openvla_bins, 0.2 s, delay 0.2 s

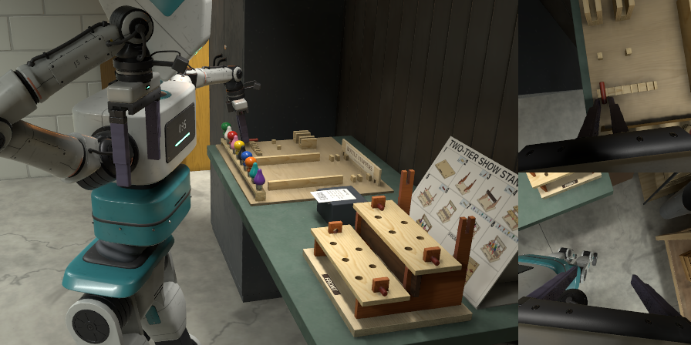R -224 -13 1133, -2 93 37, -23 36 -91, 128. L -55 -132 2333, 17 89 42, 26 37 -89, 20. Base. Camera 786, 2 -93 -37

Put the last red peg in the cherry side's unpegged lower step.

128 128 128 128 128 128 255 128 126 127 128 128 128 0 128 128 128
